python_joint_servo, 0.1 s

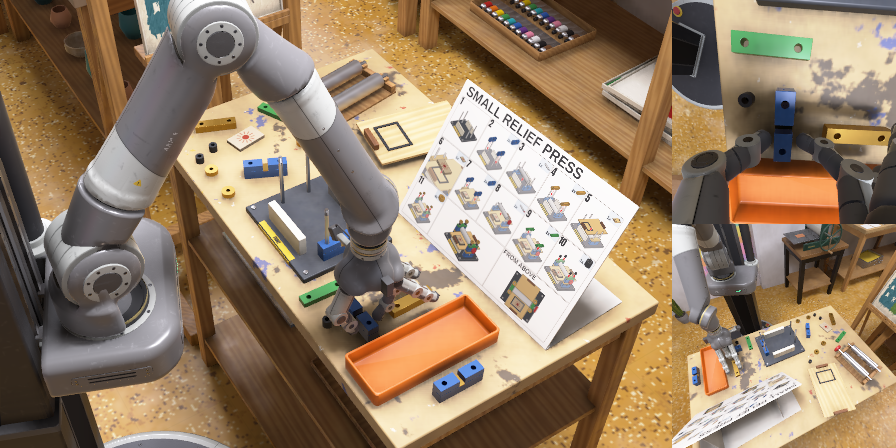R joints -17 28 -12 127 6 31 -36, 475 43 37, 0 0 -100, 93 37 0, 30, tips 0 -28 176, 30 125 157, 0 25 178, -30 122 159. Torso joints 779. Base. Camera 237 -964 1305, 13 69 -71, 98 -18 0
arm.servo_j([-0.296, 0.484, -0.218, 2.219, 0.098, 0.537, -0.628])
arm.gripper.move(0.030)
arm.move_thumb(0.000, -0.028, 0.176)
arm.move_index(0.030, 0.125, 0.157)
arm.move_middle(0.000, 0.025, 0.178)
arm.move_ring(-0.030, 0.122, 0.159)
torso.move(0.779)
base.move(0.000, 0.000, 0.000)

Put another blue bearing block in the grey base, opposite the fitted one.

arm.servo_j([-0.291, 0.491, -0.213, 2.220, 0.107, 0.525, -0.629])
arm.gripper.move(0.009)
arm.move_thumb(0.000, -0.017, 0.176)
arm.move_index(0.030, 0.124, 0.157)
arm.move_middle(0.000, 0.015, 0.178)
arm.move_ring(-0.030, 0.124, 0.157)
